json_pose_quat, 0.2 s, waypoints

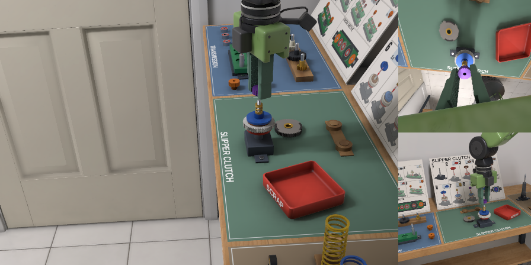R 951 116 113, 0 0 -100, -8 -100 0, 24. Camera 512 -548 534, 36 77 -53, 89 -46 -6
{"arm": {"position": [0.951, 0.116, 0.113], "rotation": [0.002, -0.999, 0.042, 0.001], "gripper": 0.024}}

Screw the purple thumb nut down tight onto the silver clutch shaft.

{"arm": {"position": [0.950, 0.116, 0.110], "rotation": [0.001, -0.999, 0.042, 0.001], "gripper": 0.012}}
